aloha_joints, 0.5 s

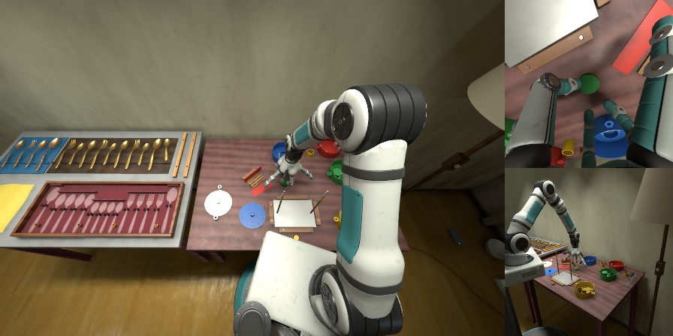R joints -25 37 113 0 30 -4, 495 202 59, 0 0 -100, 87 49 0, 51, tips 0 -33 147, 112 -37 129, 20 27 147, -20 27 147, -112 -36 129. Torso joints 655. Base. Camera 7 210 847, 51 17 -84, 32 -95 0
[-0.434, 0.638, 1.979, -0.003, 0.521, -0.075, 0.32, 0.000, -0.033, 0.147, 0.112, -0.037, 0.129, 0.020, 0.027, 0.147, -0.020, 0.027, 0.147, -0.112, -0.036, 0.129, 0.655, 0.000, 0.000, 0.000]

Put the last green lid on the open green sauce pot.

[-0.435, 0.681, 1.975, -0.004, 0.485, -0.085, 0.32, 0.000, -0.033, 0.147, 0.112, -0.036, 0.130, 0.019, 0.027, 0.147, -0.019, 0.027, 0.147, -0.112, -0.036, 0.130, 0.655, 0.000, 0.000, 0.000]
